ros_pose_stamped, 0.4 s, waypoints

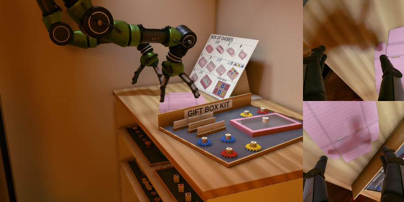R 628 -132 69, 17 -13 -98, 77 -60 21, 126, tips 0 -75 146, 12 74 147, -12 74 147. L 593 182 60, -7 6 -100, 79 -61 -9, 126, tips 0 75 145, 12 -74 147, -12 -74 147. Base. Camera 174 -1280 413, 27 92 -28, 96 -29 -3
right_pose: {position: {x: 0.6283, y: -0.1324, z: 0.0693}, orientation: {x: 0.893, y: 0.438, z: 0.048, w: 0.094}}
right_gripper: {position: 0.1261}
right_thumb: {thumb_x: 0.0000, thumb_y: -0.0749, thumb_z: 0.1456}
right_index: {index_x: 0.0115, index_y: 0.0736, index_z: 0.1467}
right_middle: {middle_x: -0.0115, middle_y: 0.0736, middle_z: 0.1467}
left_pose: {position: {x: 0.5926, y: 0.1821, z: 0.0602}, orientation: {x: -0.897, y: -0.439, z: 0.019, w: 0.040}}
left_gripper: {position: 0.1261}
left_thumb: {thumb_x: 0.0000, thumb_y: 0.0752, thumb_z: 0.1454}
left_index: {index_x: 0.0115, index_y: -0.0741, index_z: 0.1465}
left_middle: {middle_x: -0.0115, middle_y: -0.0741, middle_z: 0.1465}
base: {forward: 0.0000, left: 0.0000, turn_left: 0.000}

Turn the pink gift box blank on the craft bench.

right_pose: {position: {x: 0.6279, y: -0.1321, z: 0.0650}, orientation: {x: 0.893, y: 0.438, z: 0.047, w: 0.094}}
left_pose: {position: {x: 0.5926, y: 0.1819, z: 0.0558}, orientation: {x: -0.897, y: -0.439, z: 0.020, w: 0.041}}
base: {forward: 0.0000, left: -0.0005, turn_left: 0.000}
